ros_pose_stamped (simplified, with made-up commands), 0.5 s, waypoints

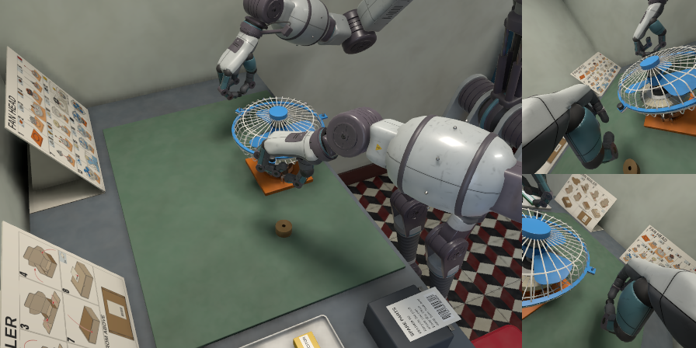R 588 -321 152, -1 0 -100, 97 26 -1, 3, tips 24 40 133, 27 72 135, 9 55 82. L 632 43 160, 14 -16 -98, -65 73 -21, 11, tips 24 -36 134, 26 -80 136, 9 -54 92. Base. Camera 943 701 844, -28 -68 -68, -92 40 -2
right_pose: {position: {x: 0.5884, y: -0.3209, z: 0.1515}, orientation: {x: -0.609, y: -0.793, z: 0.001, w: 0.003}}
right_gripper: {position: 0.0028}
right_thumb: {thumb_x: 0.0243, thumb_y: 0.0404, thumb_z: 0.1331}
right_index: {index_x: 0.0269, index_y: 0.0723, index_z: 0.1354}
right_middle: {middle_x: 0.0086, middle_y: 0.0548, middle_z: 0.0822}
left_pose: {position: {x: 0.6325, y: 0.0433, z: 0.1596}, orientation: {x: -0.357, y: 0.928, z: -0.099, w: 0.038}}
left_gripper: {position: 0.0108}
left_thumb: {thumb_x: 0.0237, thumb_y: -0.0356, thumb_z: 0.1336}
left_index: {index_x: 0.0259, index_y: -0.0799, index_z: 0.1356}
left_middle: {middle_x: 0.0088, middle_y: -0.0539, middle_z: 0.0922}
base: {forward: 0.0000, left: 0.0000, turn_left: 0.000}

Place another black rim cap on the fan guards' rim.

right_pose: {position: {x: 0.6196, y: -0.2413, z: 0.1838}, orientation: {x: -0.555, y: -0.832, z: -0.002, w: 0.007}}
right_gripper: {position: 0.0000}
right_thumb: {thumb_x: 0.0242, thumb_y: 0.0434, thumb_z: 0.1321}
right_index: {index_x: 0.0269, index_y: 0.0695, index_z: 0.1342}
right_middle: {middle_x: 0.0087, middle_y: 0.0549, middle_z: 0.0822}
left_pose: {position: {x: 0.6328, y: 0.0436, z: 0.1586}, orientation: {x: -0.358, y: 0.928, z: -0.098, w: 0.036}}
left_gripper: {position: 0.0105}
left_thumb: {thumb_x: 0.0238, thumb_y: -0.0357, thumb_z: 0.1336}
left_index: {index_x: 0.0259, index_y: -0.0799, index_z: 0.1355}
left_middle: {middle_x: 0.0088, middle_y: -0.0539, middle_z: 0.0924}
base: {forward: 0.0000, left: 0.0001, turn_left: 0.000}
